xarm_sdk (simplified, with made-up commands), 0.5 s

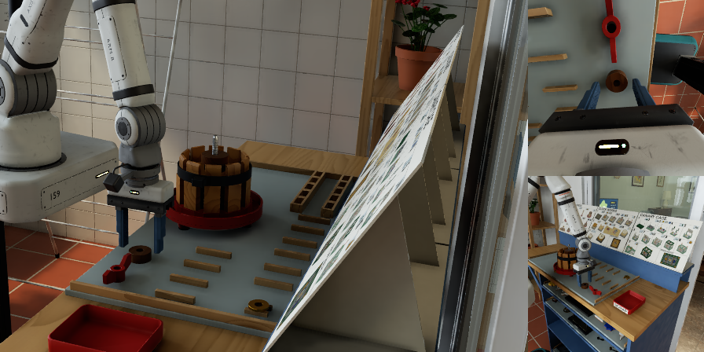R 426 -105 45, 1 0 -100, -99 -15 -1, 60. Base. Camera 1110 -1098 604, -39 86 -33, 90 43 6
arm.set_servo_cartesian([425.9, -105.4, 45.0, -179.5, -0.3, -81.5])
arm.set_gripper_position(460)
base.move(0.0, 0.0, 0.0)

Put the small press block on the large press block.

arm.set_servo_cartesian([426.2, -105.2, 26.2, -179.5, -0.3, -81.5])
base.move(0.1, 0.0, 0.0)
